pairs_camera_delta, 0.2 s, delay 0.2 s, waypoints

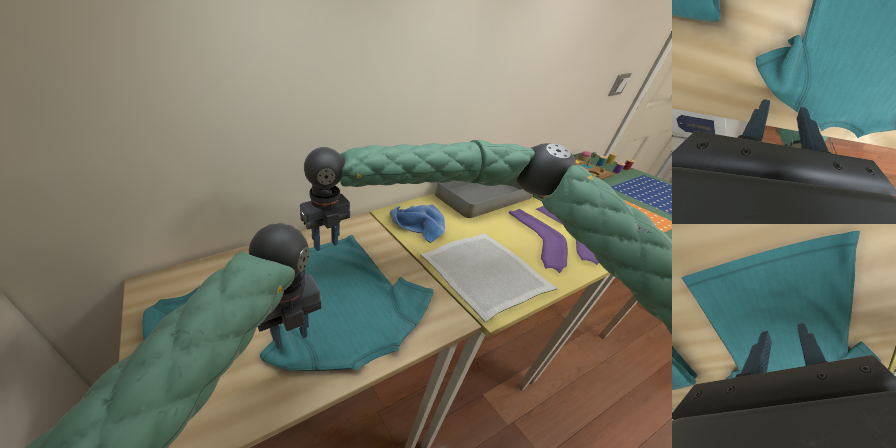R -26 47 805, 0 81 59, 90 -25 35, 38. L -85 210 596, 0 80 59, 90 -25 35, 39. Base. Camera 1464, 1 -80 -60

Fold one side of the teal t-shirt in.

R: position x=-65 y=-1 z=+20 rotation rx=+0.3 ry=-0.2 rz=+0.2 | L: position x=-18 y=-2 z=+6 rotation rx=+0.0 ry=+0.0 rz=+0.1 | base forward=+0 left=+0 turn_left=+0.0
